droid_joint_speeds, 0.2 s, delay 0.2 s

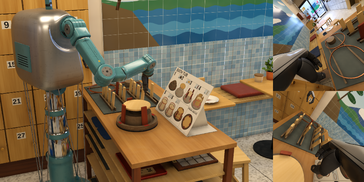R joints -1 43 11 96 71 -76 -51, 381 -404 172, -1 -1 -100, 69 72 -2, 29, tips 15 25 124, 21 69 125, 4 69 125. L joints 29 55 -49 111 31 -59 44, 450 265 177, 0 0 -100, -99 14 0, 20, tips 15 -29 125, 21 -64 126, 4 -64 125. Torso joints 499. Base. Camera -1007 -1823 864, 64 69 -33, 73 -68 -1

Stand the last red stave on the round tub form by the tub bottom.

[0.33, -0.43, -0.47, 0.22, -1.01, 0.08, 1.14, 0.70, 0.000, 0.000, 0.000, 0.000, 0.000, 0.000, 0.000, 0.000, 0.000, 0.00, 0.00, 0.00, 0.01, 0.00, 0.00, 0.00, 0.80, 0.000, 0.000, 0.000, 0.000, 0.000, 0.000, 0.000, 0.000, 0.000, 0.000, 0.000, 0.000, 0.00]
